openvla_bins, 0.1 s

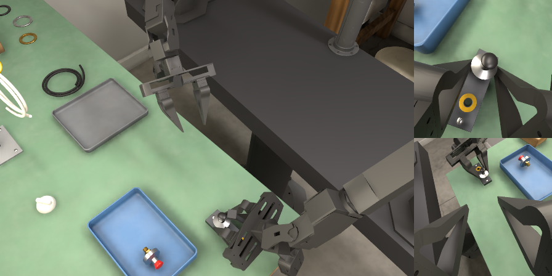R -31 -31 722, 29 94 15, -91 33 -27, 46. L 35 174 726, -56 11 82, 57 -67 48, 34. Camera 706, 1 -60 -80

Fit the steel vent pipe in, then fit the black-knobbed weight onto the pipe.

128 128 128 128 128 128 176 128 129 129 128 128 127 201
